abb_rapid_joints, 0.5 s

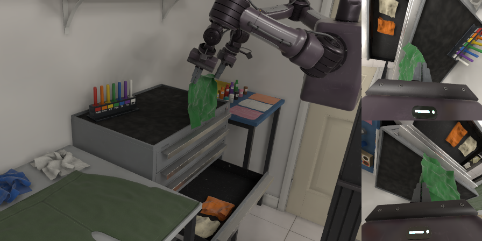R joints 113 34 -109 104 -66 -1 121, 551 -99 1154, 36 10 -93, -61 78 -15, 2. L joints 117 34 -111 104 -68 3 87, 553 112 1175, 35 -7 -93, 90 31 31, 2. Torso joints 868. Base. Camera -98 1261 1545, 48 -79 -39, -84 -54 7
T_ROB_R: MoveAbsJ [113.0,34.0,-109.3,104.2,-66.3,-0.9,121.1], vmax, fine, tool0;
T_ROB_R: g_MoveTo 2.4;
T_ROB_L: MoveAbsJ [117.4,33.6,-111.0,103.8,-68.2,2.6,87.5], vmax, fine, tool0;
T_ROB_L: g_MoveTo 1.9;
Set_torso [868.1];
Set_base [0.0,0.0,0.0];

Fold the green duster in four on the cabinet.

T_ROB_R: MoveAbsJ [109.6,29.1,-110.4,92.2,-65.0,2.8,114.7], vmax, fine, tool0;
T_ROB_R: g_MoveTo 0.0;
T_ROB_L: MoveAbsJ [114.4,28.3,-113.8,92.2,-65.7,6.3,81.9], vmax, fine, tool0;
T_ROB_L: g_MoveTo 0.2;
Set_torso [869.0];
